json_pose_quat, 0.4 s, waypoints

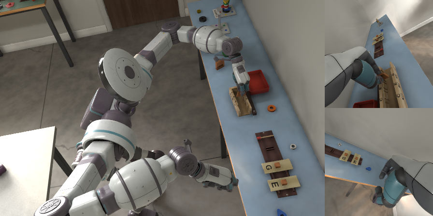R 595 -355 290, 0 0 -100, 100 0 0, 15, tips 24 33 133, 26 83 136, 8 54 93. L 661 309 105, 7 -7 -100, -50 86 -10, 0, tips 21 -48 153, 25 -69 154, 9 -55 79. Base. Camera 675 -953 1510, -23 61 -76, 97 17 -16
{"right": {"position": [0.595, -0.355, 0.290], "rotation": [0.000, -0.707, -0.707, -0.001], "gripper": 0.015, "thumb": [0.024, 0.033, 0.133], "index": [0.026, 0.083, 0.136], "middle": [0.008, 0.054, 0.093]}, "left": {"position": [0.661, 0.309, 0.105], "rotation": [0.025, -0.261, 0.964, -0.043], "gripper": 0.000, "thumb": [0.021, -0.048, 0.153], "index": [0.025, -0.069, 0.154], "middle": [0.009, -0.055, 0.079]}, "base": [0.000, 0.000, 0.000]}

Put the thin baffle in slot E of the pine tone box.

{"right": {"position": [0.596, -0.355, 0.289], "rotation": [0.000, -0.707, -0.707, 0.000]}, "left": {"position": [0.652, 0.325, 0.098], "rotation": [0.020, -0.261, 0.964, -0.040], "thumb": [0.022, -0.055, 0.151], "index": [0.025, -0.063, 0.152]}}
